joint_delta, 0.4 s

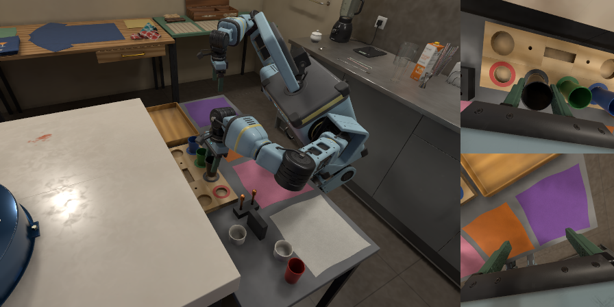R joints 16 134 42 115 133 -85 46, 419 -271 1007, 0 0 -100, 0 -100 0, 110. L joints 141 38 -93 105 92 -91 80, 546 172 892, 20 5 -98, 22 -97 -1, 48. Torso joints 265. Base. Camera 726 918 1604, -25 -72 -65, -96 27 7

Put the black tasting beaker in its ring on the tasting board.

L494499498505494505505494 B500500500
